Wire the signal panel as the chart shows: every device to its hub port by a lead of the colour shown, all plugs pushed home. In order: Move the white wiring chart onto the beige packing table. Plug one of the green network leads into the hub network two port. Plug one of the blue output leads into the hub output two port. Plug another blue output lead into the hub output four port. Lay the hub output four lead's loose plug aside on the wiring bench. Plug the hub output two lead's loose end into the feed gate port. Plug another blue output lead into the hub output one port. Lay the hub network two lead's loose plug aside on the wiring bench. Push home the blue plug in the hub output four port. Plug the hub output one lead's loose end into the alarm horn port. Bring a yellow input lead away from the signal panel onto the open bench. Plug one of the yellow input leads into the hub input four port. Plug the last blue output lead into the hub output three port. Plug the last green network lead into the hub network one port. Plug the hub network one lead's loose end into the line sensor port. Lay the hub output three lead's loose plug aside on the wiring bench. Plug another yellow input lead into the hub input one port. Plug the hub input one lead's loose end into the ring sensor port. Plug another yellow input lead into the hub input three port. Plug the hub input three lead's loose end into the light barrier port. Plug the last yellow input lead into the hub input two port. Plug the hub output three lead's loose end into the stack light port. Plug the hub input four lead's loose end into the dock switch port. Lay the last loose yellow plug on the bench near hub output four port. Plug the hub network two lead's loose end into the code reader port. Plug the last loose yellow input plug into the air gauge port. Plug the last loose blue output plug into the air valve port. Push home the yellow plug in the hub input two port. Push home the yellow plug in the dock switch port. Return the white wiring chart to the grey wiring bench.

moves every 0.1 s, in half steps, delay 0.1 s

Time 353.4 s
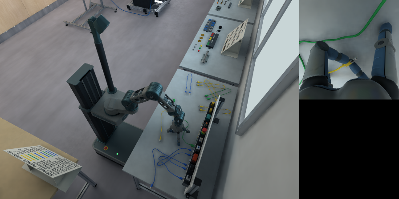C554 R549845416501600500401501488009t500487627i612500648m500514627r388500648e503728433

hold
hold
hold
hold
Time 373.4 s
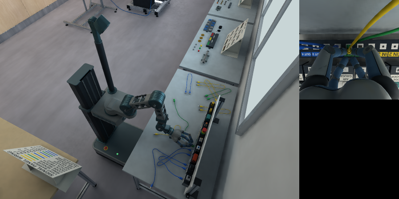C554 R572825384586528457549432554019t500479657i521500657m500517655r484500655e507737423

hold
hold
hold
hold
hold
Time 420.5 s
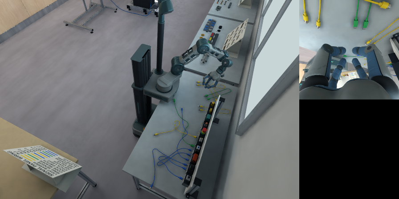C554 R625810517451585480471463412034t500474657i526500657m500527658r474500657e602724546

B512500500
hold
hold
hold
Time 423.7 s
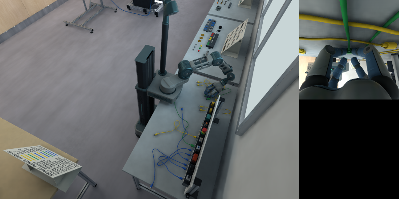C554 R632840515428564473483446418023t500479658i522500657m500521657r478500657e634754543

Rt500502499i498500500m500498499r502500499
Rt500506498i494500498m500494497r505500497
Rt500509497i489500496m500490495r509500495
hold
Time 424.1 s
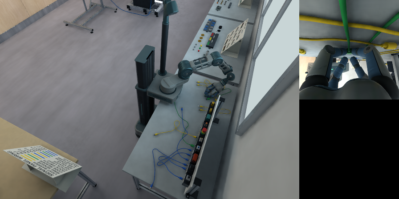C554 R632840515428564473483446418018t500479657i521500656m500517656r482500656e634754543

hold
R500496500
R500488500500498500500
R504472502502494496500t500506497i491500496m500500499r501500499
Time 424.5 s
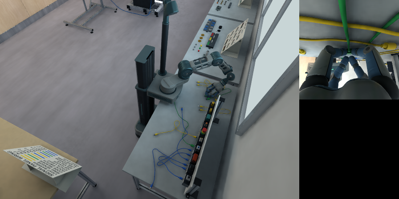C554 R632840515428564473483446418011t500481657i521500657m500510653r488500653e634754543

R507456503503488493500t500503499i495500498m500503501r497500501
R512440503504482491500t500502499i496500498m500504502r496500502
R514432503507476490500
R513434500510472489500i495500498r499500501
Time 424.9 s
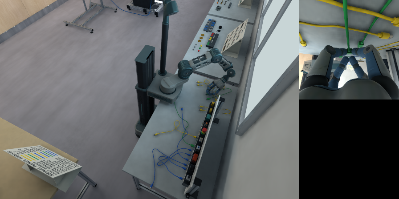C554 R634831515434568468487448415014t500480657i522500657m500513654r486500654e630745545

R512440499511468487500t500504498i493500497m500499499r501500499
R512442497511466487500i495500498m500501500r500500499
R513440495512466490500t500503499r499500500
R515436492512466490500
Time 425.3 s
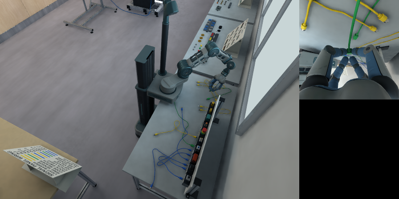C554 R637818515449577461503456410014t500480657i522500657m500513654r485500654e619730547

R516434490510466489500t500503499i494500498m500499500r500500501
R516432490510466489500t500505498i493501497m500498499r502500499
R516434490512466490500t500504499i494501498m500499500r501500500
R516434485512466490500t500504498i493501497m500499499r502500499
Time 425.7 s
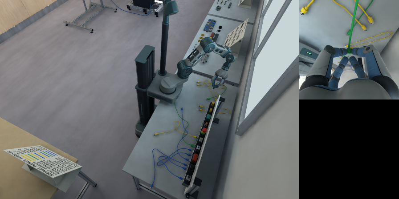C554 R641804513467584457523463410015t500480657i522500657m500514655r485500655e606719545

R516434485511466492500t500505498i491501496m500498499r502500499
R515438487506466496500t500506497i490501495m500497498r503500498
R516444485504464500500t500506497i489501495m500496498r504500498
R516446485504462500500t500507497i489501495
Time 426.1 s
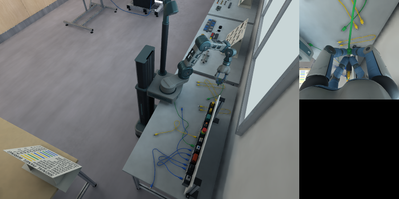C554 R645790510483589457543468416013t500480657i522500657m500512654r487500654e596713540

R514446485504462500500i489501495r503500499
R512446484502464501500i489501495
R513446482502464501500
R513446482504462502500
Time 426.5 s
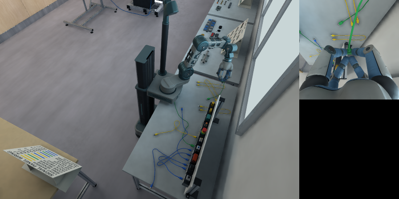C554 R648778507495590457565470430011t500481657i521500656m500511653r488500653e590710537

R511446481504462502500
R513448482504462500500e487496496
R513448482504462500500e489498504
R511446481503462499500e495500506
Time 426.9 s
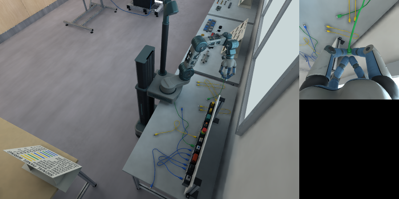C554 R652767503507592460582472451011t500481657i521500656m500511653r488500653e587709534

R510446480503464499500e504502506
R510444478499464497500e508502506
R509440478495464496500t500506497i489501495e504502506
R507432477489466490500i489501495e499502515
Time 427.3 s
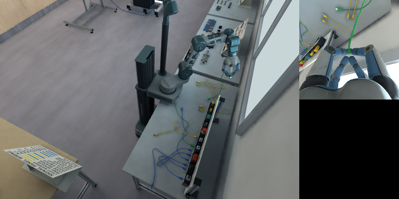C554 R654755499518592466592472474011t500481657i521500656m500511653r488500653e587710535

R507426477486468489500i489501495e491502514
R506426478483470485500i489502495e478494505
R506424478483470485500t500505498i491502496m500499500r501500500e462492501
R504426478483470485500t500504499i492502497m500501501r499500501e449492500
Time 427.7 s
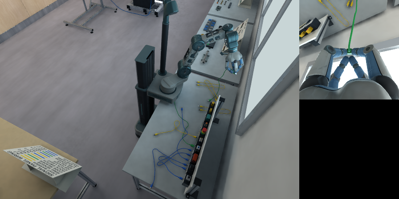C554 R656739494534587464593463500011t500481657i521500656m500511653r488500653e585709537

R502424483484468483500t500503499i493502497m500502501r498500501e441490489
R501426485484468483500t500504498i491502496m500500499r500500499e440494478
R499424484485470481500t500506498i490502496m500498499r502500499e448496470
R497412488485478477500t500506497i489502495m500497498r503500498e457500475
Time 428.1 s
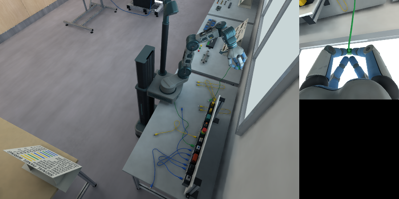C554 R657723490552577464585455526013t500480657i522500657m500512654r486500654e574708535

R494400490484486472500t500507497i488502495m500497499r503500499
R492400494485490471500t500505498i490502496m500499500r501500500
R492410494485490471500t500504498i492502496m500500501r499500500
R494428495487492476500t500505498i490502496m500499500r501500500
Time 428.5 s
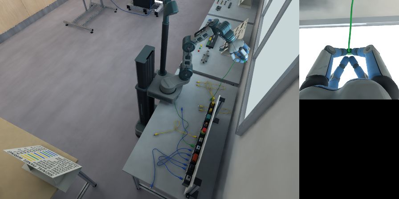C554 R657703488569562463572445542011t500481657i521500657m500511653r488500653e567708531

R495448497493494483500i489502495m500498499r503500499
R498472504495496491500t500507497i488502494m500497498r504500498
Rt500505498i490502496m500499499r501500499
R500498500t500502499i494502498m500503501r497500501
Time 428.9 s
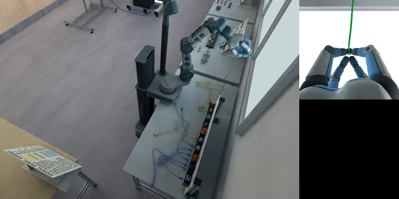C554 R656691487578550463562439549012t500480657i521500657m500511653r488500654e563709528

Ri496502498m500504502r496500502
Ri495502498
Ri494502497
Ri494502497
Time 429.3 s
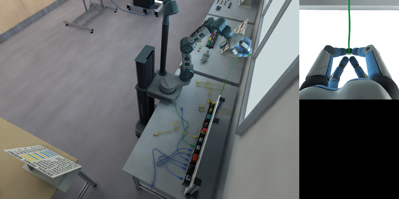C554 R656691487578550463562439549015t500480657i522500657m500514655r485500655e563709528

Ri494502497
Ri494502498
Ri495502498
Ri495502498
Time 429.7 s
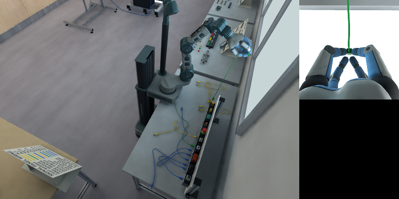C554 R656691487578550463562439549016t500479657i522500656m500514655r484500655e563709528

Ri494502498
Ri494502498
Ri494502497
Ri494502497
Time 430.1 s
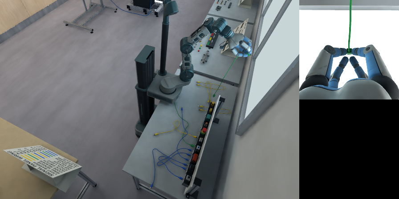C554 R656691487578550463562439549016t500479657i522500657m500514655r484500655e563709528

Ri494502497
Ri495502498
Ri495502498
Ri495502498
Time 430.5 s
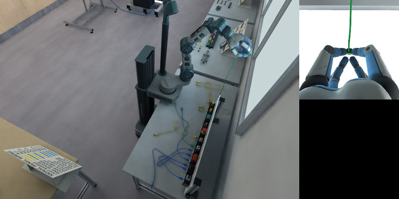C554 R656691487578550463562439549016t500479657i521500656m500514655r484500655e563709528

Ri494502498
Ri494502498
Ri494502498
Ri494502497
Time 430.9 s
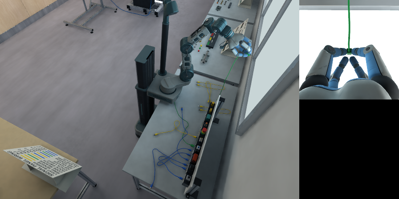C554 R656691487578550463562439549016t500479657i522500657m500514655r484500655e563709528

Ri494502497
Ri494502497
Ri495502498
Ri495502498
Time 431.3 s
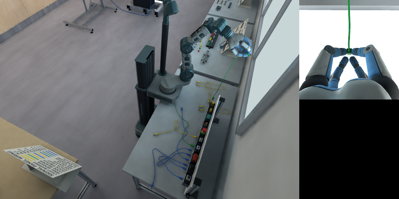C554 R656691487578550463562439549016t500479657i521500657m500514655r484500655e563709528

Ri495502498
Ri495502498
Ri495502498
Ri494502498
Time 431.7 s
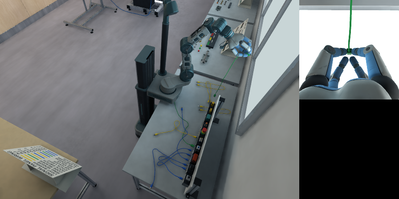C554 R656691487578550463562439549016t500479657i522500657m500514655r484500655e563709528

Ri494502498
Ri494502498
Ri494502497
Ri494502497 B496500500
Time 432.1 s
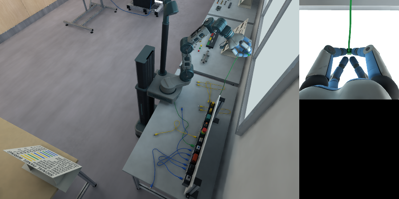C554 R656691487578550463562439549016t500479657i522500657m500514655r484500655e563709528

Ri494502497 B487500500
Ri495502498 B473500500
Ri495502498 B461500500
Ri495502498 B451500500
